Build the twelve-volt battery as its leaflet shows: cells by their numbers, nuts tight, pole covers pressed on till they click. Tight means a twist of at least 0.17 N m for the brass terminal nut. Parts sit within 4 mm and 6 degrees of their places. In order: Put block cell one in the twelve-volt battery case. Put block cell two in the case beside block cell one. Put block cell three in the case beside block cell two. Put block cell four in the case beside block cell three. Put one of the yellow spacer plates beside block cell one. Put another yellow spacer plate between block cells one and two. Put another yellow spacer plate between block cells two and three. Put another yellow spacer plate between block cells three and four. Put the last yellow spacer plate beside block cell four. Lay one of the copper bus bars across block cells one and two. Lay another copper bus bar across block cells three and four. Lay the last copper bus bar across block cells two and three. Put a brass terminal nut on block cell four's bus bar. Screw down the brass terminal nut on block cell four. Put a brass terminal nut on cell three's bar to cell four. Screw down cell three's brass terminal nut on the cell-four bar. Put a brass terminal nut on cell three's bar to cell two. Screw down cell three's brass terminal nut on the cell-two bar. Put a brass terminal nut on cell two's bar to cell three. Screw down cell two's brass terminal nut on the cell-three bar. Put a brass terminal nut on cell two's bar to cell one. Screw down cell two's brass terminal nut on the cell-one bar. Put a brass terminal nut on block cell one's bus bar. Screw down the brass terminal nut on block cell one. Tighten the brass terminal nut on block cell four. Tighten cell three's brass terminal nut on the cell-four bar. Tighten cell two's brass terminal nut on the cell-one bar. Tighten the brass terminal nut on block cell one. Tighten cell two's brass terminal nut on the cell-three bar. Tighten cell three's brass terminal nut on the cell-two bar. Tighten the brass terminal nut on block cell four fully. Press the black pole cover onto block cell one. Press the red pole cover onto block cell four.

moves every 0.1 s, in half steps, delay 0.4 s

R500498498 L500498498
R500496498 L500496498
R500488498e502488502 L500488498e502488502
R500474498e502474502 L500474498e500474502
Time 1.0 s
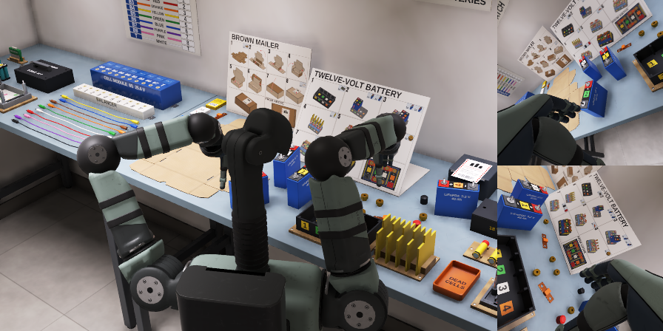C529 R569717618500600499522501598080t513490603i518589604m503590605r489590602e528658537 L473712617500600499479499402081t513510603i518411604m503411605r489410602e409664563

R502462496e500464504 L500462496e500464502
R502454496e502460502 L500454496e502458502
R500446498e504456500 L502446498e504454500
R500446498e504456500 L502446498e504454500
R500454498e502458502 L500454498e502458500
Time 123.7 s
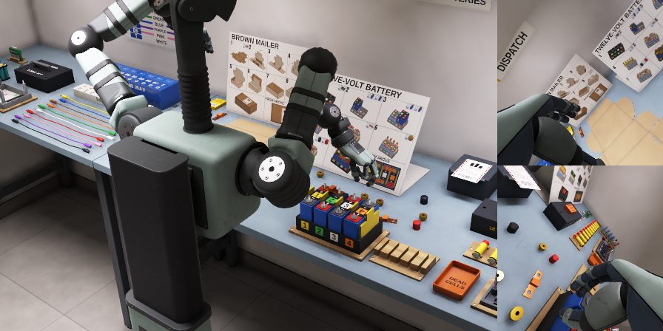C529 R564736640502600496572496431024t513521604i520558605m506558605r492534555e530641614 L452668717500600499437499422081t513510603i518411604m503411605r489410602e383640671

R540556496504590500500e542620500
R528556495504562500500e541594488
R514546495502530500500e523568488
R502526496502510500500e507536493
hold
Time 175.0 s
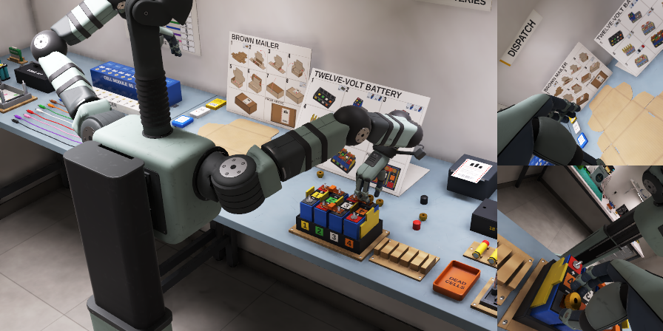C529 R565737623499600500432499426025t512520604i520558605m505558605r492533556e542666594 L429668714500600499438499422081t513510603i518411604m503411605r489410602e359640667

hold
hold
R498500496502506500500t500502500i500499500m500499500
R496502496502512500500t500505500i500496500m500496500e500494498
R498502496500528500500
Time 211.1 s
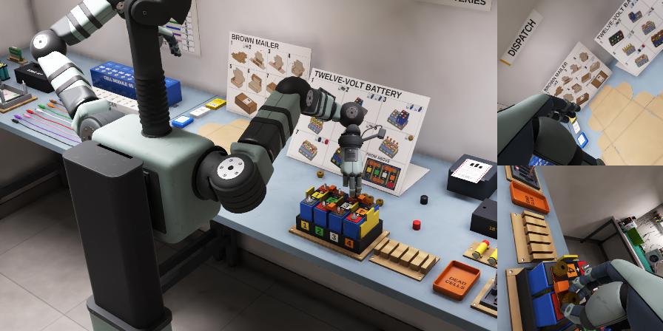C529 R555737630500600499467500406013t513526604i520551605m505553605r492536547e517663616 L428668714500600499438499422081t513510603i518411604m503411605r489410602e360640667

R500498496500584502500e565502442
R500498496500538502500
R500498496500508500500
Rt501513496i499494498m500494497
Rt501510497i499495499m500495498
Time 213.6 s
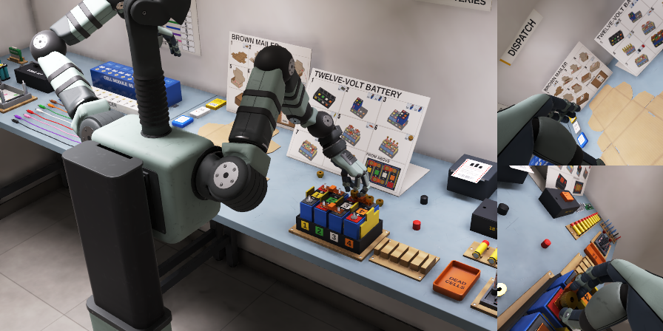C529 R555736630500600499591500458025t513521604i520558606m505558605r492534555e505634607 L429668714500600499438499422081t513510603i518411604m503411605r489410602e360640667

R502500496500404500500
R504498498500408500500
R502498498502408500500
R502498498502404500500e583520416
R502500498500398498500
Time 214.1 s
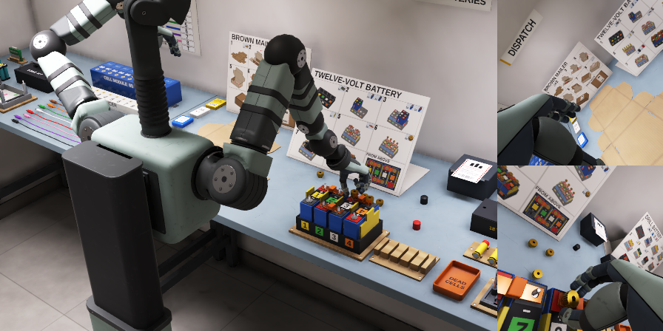C529 R554737630499600500585501553025t513521604i520558606m505558605r492534555e515625591 L428668714500600499438499422081t513510603i518411604m503411605r489410602e360640668

R500500496500392498500
R500498498502388500500
R500498498502386500500
R500500498500384500500
R500500498500384500500
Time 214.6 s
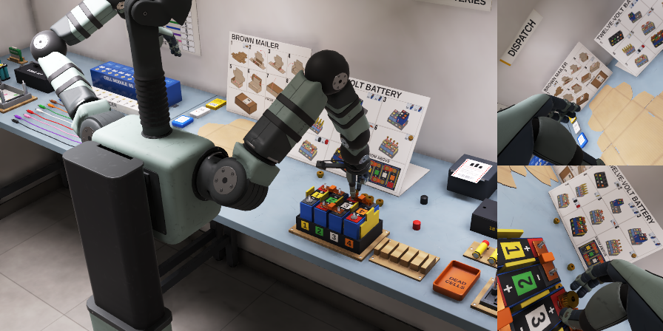C529 R554737630499600500520500598025t513521604i520558606m505558605r492534555e531628575 L429668714500600499438499422081t513510603i518411604m503411605r489410602e360640668

R498500498500386500500
R498498498500386498500
R498498498500386498500
R500498498500386500500
R500500498498386500500
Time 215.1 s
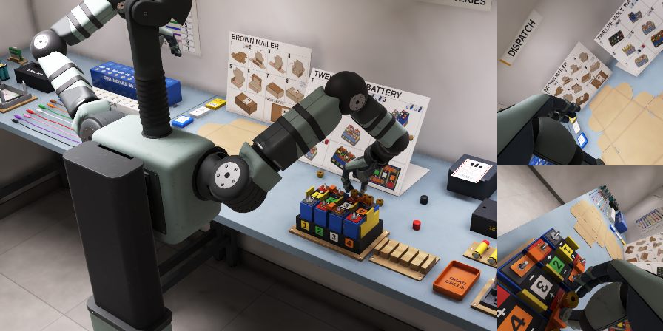C529 R555736630498600500418499557025t513521604i520558606m505558605r492534555e542645580 L429668714500600499438499422081t513510603i518411604m503411605r489410602e360640667

R500500496498386498500
R498498498500386498500
R498498498500388498500e452512565
R498500498500386498500e433500574
R496498498498410500500
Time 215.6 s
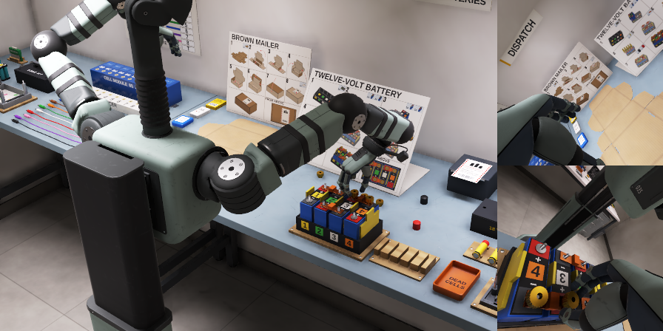C529 R555736630499600500411499454025t513521604i520558606m505558605r492534555e542662594 L429668714500600499438499422081t513510603i518411604m503411605r489410602e359640667

R496496498498458500500e471504529
R499500494500490500500
hold
hold
hold
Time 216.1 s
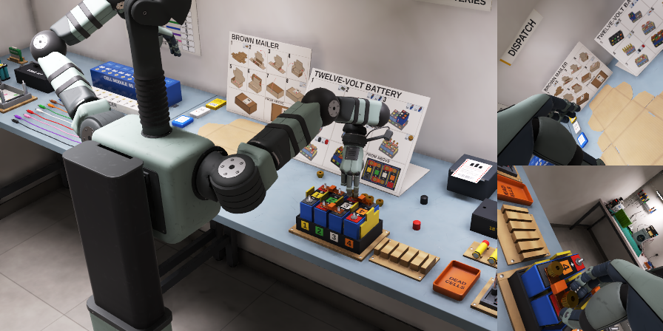C529 R555736631500600499472499404025t513521604i520558606m505558605r492534555e530663607 L428668714500600499438499422081t513510603i518411604m503411605r489410602e359640667

R500500496500506500500t500504500i500495500m501497500
R501502494500512500500t500505500i500494500m501495500e505496493
R501502494500528500500t500505500i500494500
R499500494500546500500t500501500i500498500m500499500
R499498494500576500500t501507498i499496498m499497498
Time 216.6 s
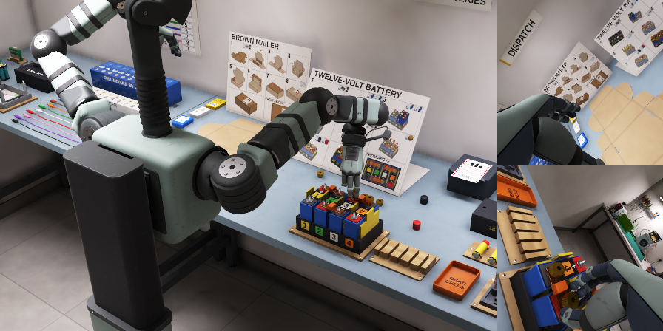C529 R555736630500600499472499404024t513521604i520557606m505558605r492534555e529663608 L428668714500600499438499422081t513510603i518411604m503411605r489410602e359640667

R500500496502600500500t501508497r500500498
R500498496502610500500t501511497i499495498m500494498
R499498494500612500500t501511497i499494499r500500497
R497498494500612500500t502511497i499493498m500493498
R498498496502612500500t503512497r500500498
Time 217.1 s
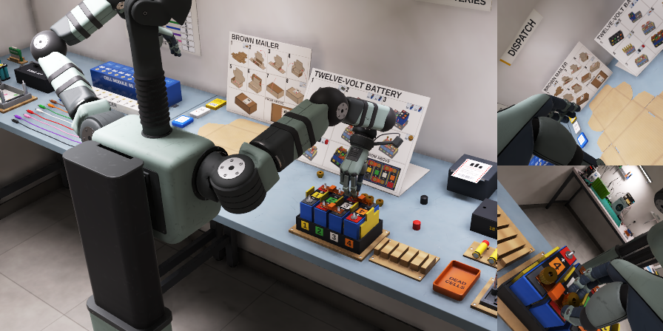C529 R555737630499600499433498426016t512525604i520552605m505554605r492534555e534661602 L428668714500600499438499422081t513510603i518411604m503411605r489410602e359640667

R498498496502612500500t503514496i499493498m499492497r500501498
R500498496500612502500t504515496i499493498e505448427
R500498496500612502500t505515495i498492498m500491497
R498498498500612500500t504516494i498491497r500501498
R498498498500612498500t504514495
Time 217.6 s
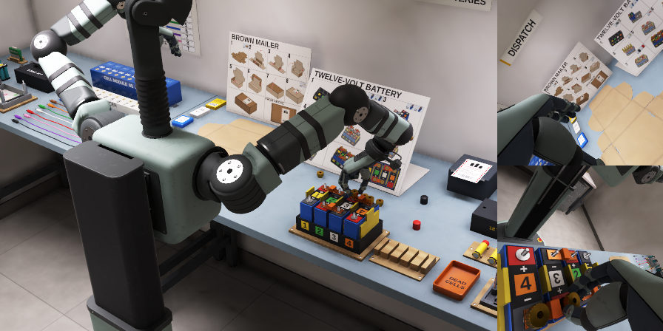C529 R555737630499600500405499531013t511527604i520551605m505554605r492534551e544649581 L429668714500600499438499422081t513510603i518411604m503411605r489410602e359640667

R498498498500612498500r500500498
R500498498500612500500t503515495r500501498
R500498498500610500500e462462520
R500498498500604498500
R500498498500598498500
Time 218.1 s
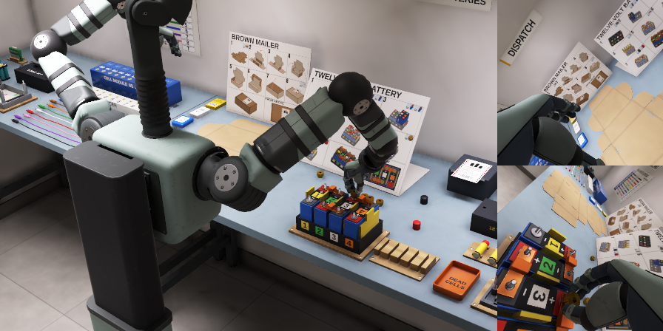C529 R554737630499600500480500598013t512527604i520552605m505554605r492535549e541636566 L429668714500600499438499422081t513510603i518411604m503411605r489410602e360640668

R500498498500592500500t503514496
R500498498500590500500
R500498498500592500500
R500498498500600500500t502513496i498492497m500493497
R502498498498606500500t501511497i498493498m500494498
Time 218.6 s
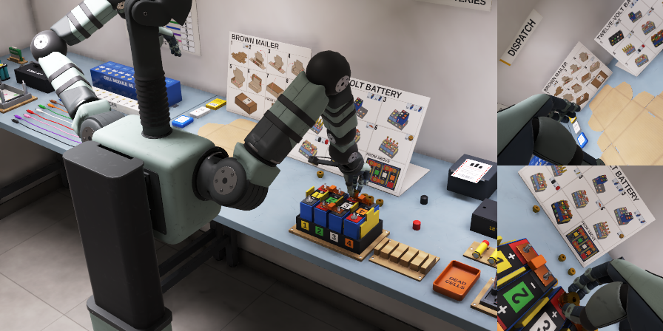C529 R554737630499600500568501574013t513527604i520552605m505554605r492536547e528627577 L429668714500600499438499422081t513510603i518411604m503411605r489410602e360640667

R502498498498610500500t501510497
R502498498500612498500m500495498
R502498498500614498500t500510497i499494498
R502498496500614500500t500509497m500496498
R502498496500614500500i499495498
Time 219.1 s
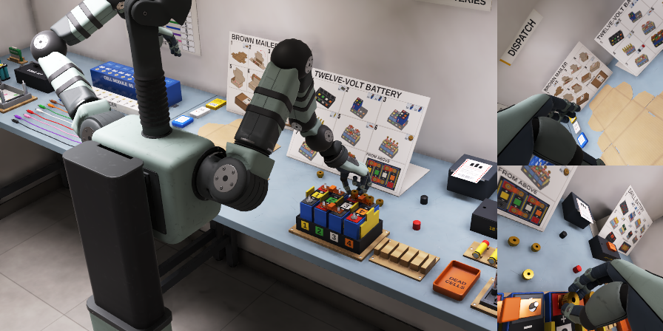C529 R555737630499600499599501490014t514526605i520552606m506553605r492536547e512631600 L428668714500600499438499422081t513510603i518411604m503411605r489410602e360640667

R502498496500612500500
R501498494500612500500t502512497m499495498
R499498494500612500500t503516495i499494498m499493497
R500498496502612500500t504517494i499493498e512584525
R500498496502612500500m500493497
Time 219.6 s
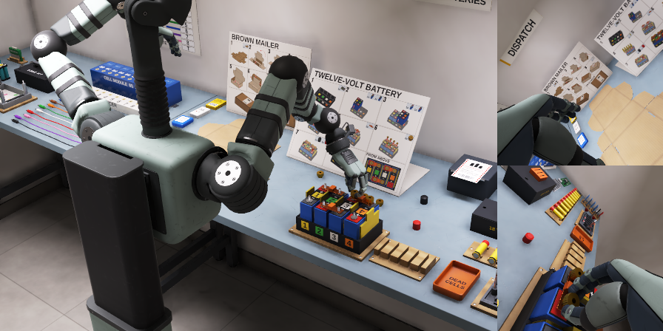C529 R555737630500600499540499408014t512525604i520551605m506553605r492536547e513648612 L429668714500600499438499422081t513510603i518411604m503411605r489410602e360640667

R499498494502610502500t503514495e549536481
R499498494502610502500t503515495e568508458
R499498494502612502500t502512496i498493498m500493497e579496441
R499496494500606502500t502510497i499494498m500495498e576498435
R499496494500566502500
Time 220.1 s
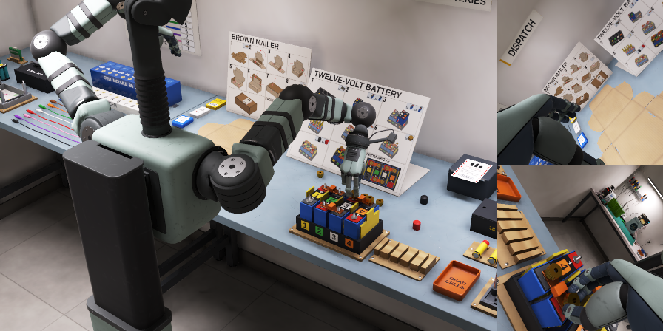C529 R555737630500600499441499419013t513526604i520551605m505553605r492536547e520665615 L428668714500600499438499422081t513510603i518411604m503411605r489410602e359640667

Rt502512497m500494498
R498496498500502500500t503513496i498493498m500492497
Rt503515495i498492497m500491496
Rt502512496i498493498m500493497
Rt502511497
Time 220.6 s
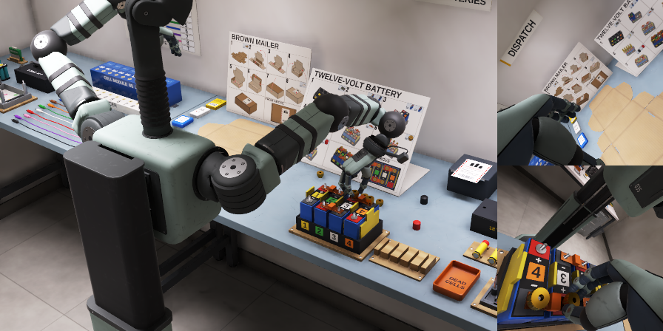C529 R555737630498600500402498478014t512526604i521551605m505554605r492536547e535665603 L429668714500600499438499422081t513510603i518411604m503411605r489410602e359640667

hold
Rt501506499i499496499m500497499
R498496496500496498500t500501500i500499500m500499500
R500494496500490498500t500499500i500501500m500501500e500488498
R500496496500484500500
R498498496502458500500t500499499i500501499m500501499
